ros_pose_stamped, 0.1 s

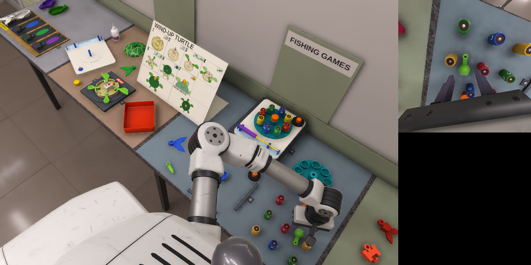R 660 -49 57, 0 1 -100, -58 82 1, 47. Base. Camera 181 -42 1036, 41 42 -81, 73 -68 1
pose: {position: {x: 0.6604, y: -0.0493, z: 0.0570}, orientation: {x: 0.304, y: -0.953, z: -0.003, w: 0.000}}
gripper: {position: 0.0472}
base: {forward: 0.0000, left: 0.0000, turn_left: 0.000}

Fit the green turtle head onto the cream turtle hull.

pose: {position: {x: 0.6603, y: -0.0494, z: 0.0559}, orientation: {x: 0.305, y: -0.952, z: -0.003, w: 0.000}}
gripper: {position: 0.0382}
base: {forward: -0.0001, left: -0.0002, turn_left: 0.000}
